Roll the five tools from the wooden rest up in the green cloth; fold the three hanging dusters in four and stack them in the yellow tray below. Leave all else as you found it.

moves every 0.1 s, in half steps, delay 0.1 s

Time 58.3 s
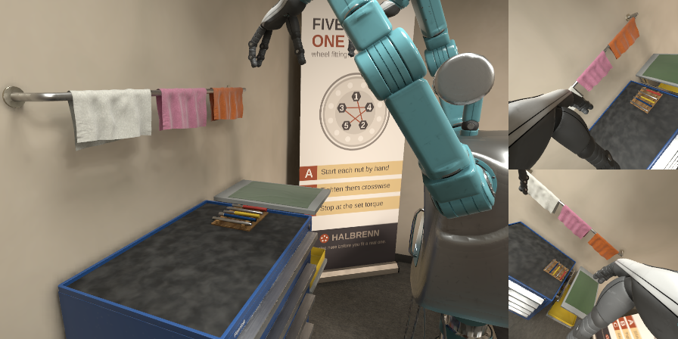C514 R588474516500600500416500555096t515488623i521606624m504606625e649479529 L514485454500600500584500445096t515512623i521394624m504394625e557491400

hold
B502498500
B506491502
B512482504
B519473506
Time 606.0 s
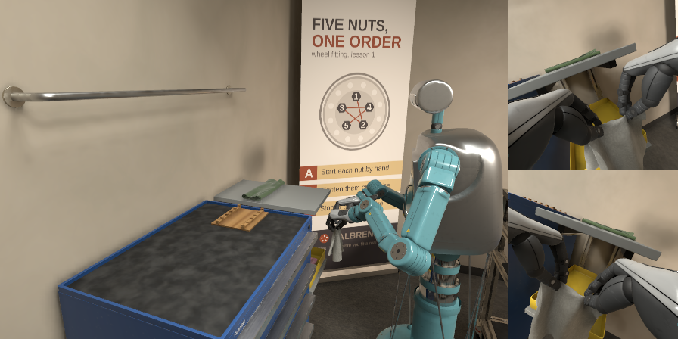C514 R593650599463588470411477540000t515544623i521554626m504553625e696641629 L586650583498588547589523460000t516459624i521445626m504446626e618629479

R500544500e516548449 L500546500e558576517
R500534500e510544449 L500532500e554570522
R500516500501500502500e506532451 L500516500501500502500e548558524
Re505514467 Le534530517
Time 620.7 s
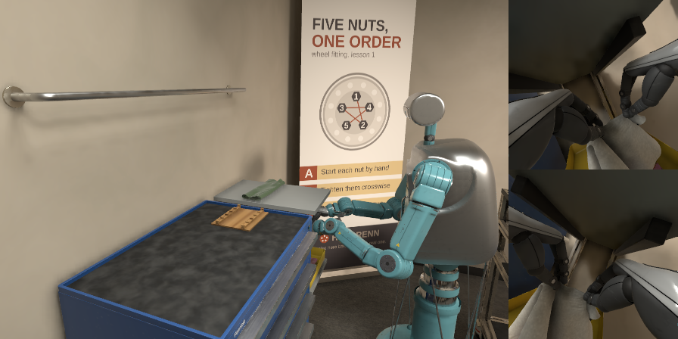C514 R558660618440577481422448535000t511548622i521547624m504557627e677647635 L551660601475578558578552465000t517460625i522446626m504449626e617645501

R531496486498500495500 L533496485498500495500
R531494486497500493500e516500515 L531494486498500495500
R533494485497500493500e514498527 L531494486497500493500
R531494486498500495500e515498519 L533494485497500493500
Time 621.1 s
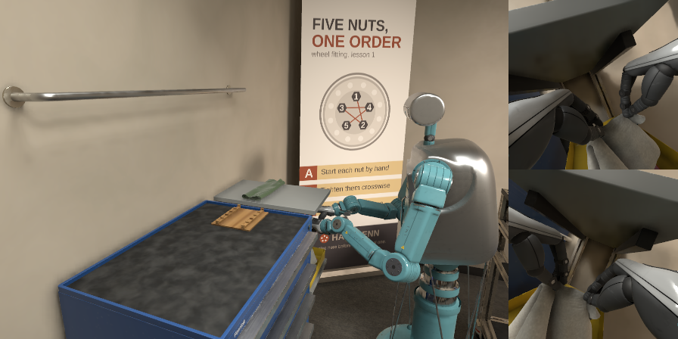C514 R565659614443580479420452536000t511548622i521547624m504557627e681647638 L557658598478580556580548464000t517460625i522446626m504449626e620646497

R531496486497500493500 L533494485497500493500
R533494485497500493500 L533494485497500493500
R533492485497500493500 L531494486497500493500
R531492486497500493500 L531492486497500493500
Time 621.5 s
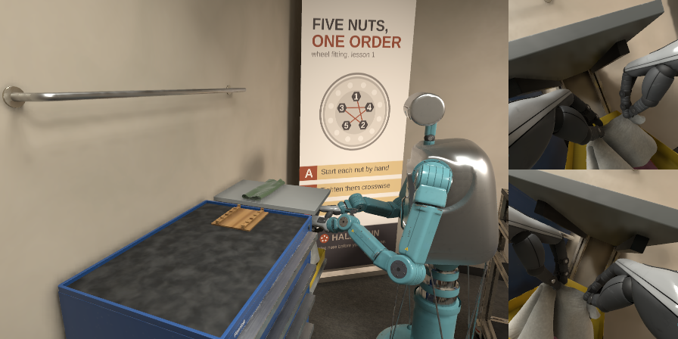C514 R572657611447582478418457537000t511548622i521547624m504557627e684648638 L565657595482582555583543463000t517460625i522446626m504449626e623646494

R531492486497500493500 L531492486497500493500
R531492486496500491500 L533492485496500491500
R533492485496500491500 L531492486496502491500
R530492484497500493500 L531490486497502493500
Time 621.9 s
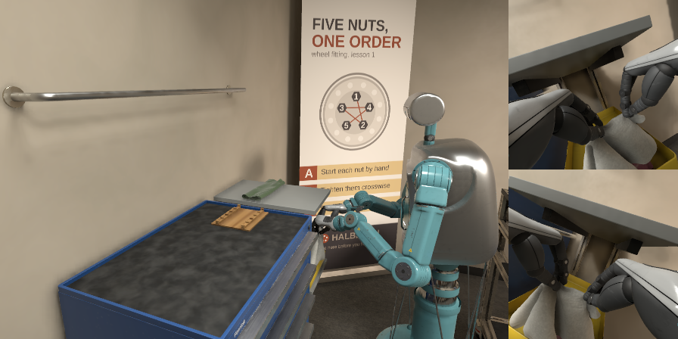C514 R579656608452584475416463539000t511548622i521547624m504557627e688648637 L572655592487584552585537462000t517460625i522446626m504449626e626646492

R530492484497500493500 L530490484497500493500e504498485
R529490482497500493500 L530490484497500493500
R529488482497500493500 L529490482496500491500
R529490482497500493500 L529490482496500491500
